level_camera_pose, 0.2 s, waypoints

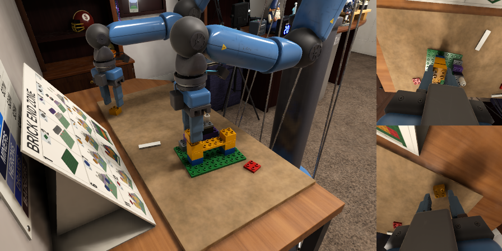R -283 386 782, 0 100 0, -92 0 39, 43. L -2 333 492, 0 100 0, -39 0 92, 30. Base. Camera 446, -2 54 84, 100 4 0
R429596446500600500408500539043 L499583373500600500461500592030 B500500500

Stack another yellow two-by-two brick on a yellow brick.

L500584373500600500461500592000
